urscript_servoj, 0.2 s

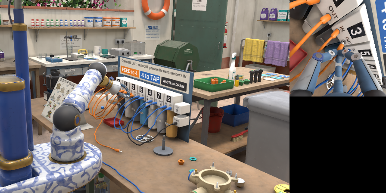R joints -32 59 33 61 85 -60 -21, 679 428 213, 84 -7 -53, 19 -88 43, 1, tips 0 -8 147, 6 3 146, -8 7 148. Torso joints 516. Base. Camera -477 -1169 741, 61 75 -26, 78 -62 4
servoj([-0.5562, 1.0372, 0.5757, 1.0609, 1.4769, -1.0484, -0.3672])
rq_move(253)
set_thumb([0.000, -0.008, 0.147])
set_index([0.006, 0.003, 0.146])
set_middle([-0.008, 0.007, 0.148])
set_torso([0.516])
set_base([0.000, 0.000, 0.0000])

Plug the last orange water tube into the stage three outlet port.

servoj([-0.5557, 1.0503, 0.5756, 1.0317, 1.4775, -1.0394, -0.3850])
rq_move(255)
set_thumb([0.000, -0.003, 0.145])
set_index([0.003, 0.001, 0.144])
set_middle([-0.002, 0.001, 0.144])
set_base([0.000, 0.000, -0.0004])
